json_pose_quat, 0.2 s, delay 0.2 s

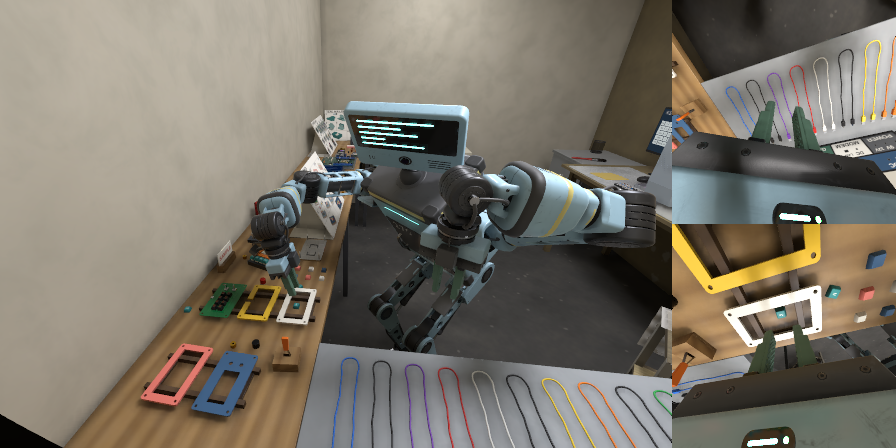R 604 8 71, -19 16 -97, -66 -75 1, 26. L 434 383 252, -1 0 -100, -34 94 0, 26. Base. Camera 870 671 645, -47 -75 -46, -84 54 -1
{"right": {"position": [0.604, 0.008, 0.071], "rotation": [0.042, -0.927, 0.352, 0.120], "gripper": 0.026}, "left": {"position": [0.434, 0.383, 0.252], "rotation": [0.007, 0.175, -0.985, -0.001], "gripper": 0.026}, "base": [0.000, 0.000, 0.000]}

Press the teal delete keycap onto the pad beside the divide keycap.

{"right": {"position": [0.610, 0.005, 0.046]}, "left": {"position": [0.433, 0.383, 0.252]}}
